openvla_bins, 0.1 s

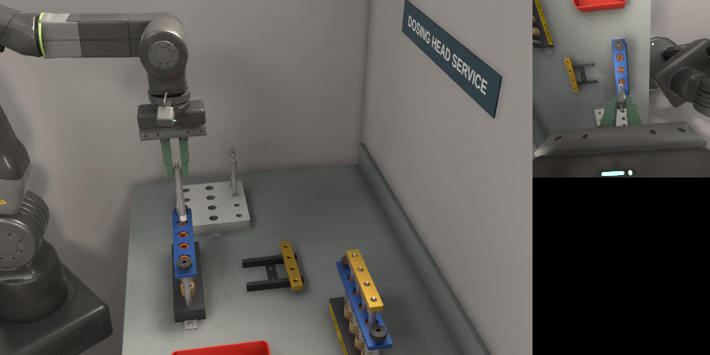R -157 -14 1125, 2 86 51, -99 9 -12, 15. Camera 809, -2 -86 -51

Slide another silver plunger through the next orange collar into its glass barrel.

128 131 130 128 128 128 1
